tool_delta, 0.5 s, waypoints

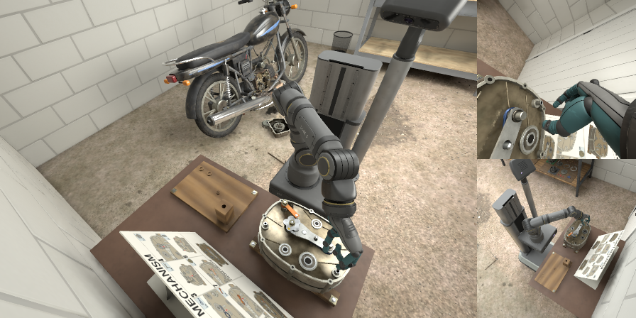R 185 539 186, -30 94 -17, 44 -2 -90, 18, tips 13 18 104, 13 61 105, 5 36 60. Base. Camera 695, -4 73 68, 100 6 0

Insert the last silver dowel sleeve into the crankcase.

R447409464476512505501t500499500i500500500m500500502 B500500500
